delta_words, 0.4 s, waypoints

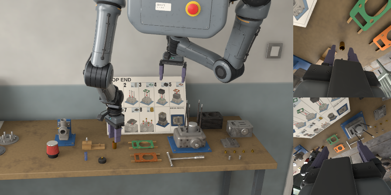R 141 595 1698, 0 100 0, 97 0 -23, 94. L -123 868 1601, 0 100 0, 60 0 -80, 42. Base. Camera 927, 1 38 92, 100 -3 0

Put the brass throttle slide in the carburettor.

R right 0 L down 19 near 1 close 40 B500500500
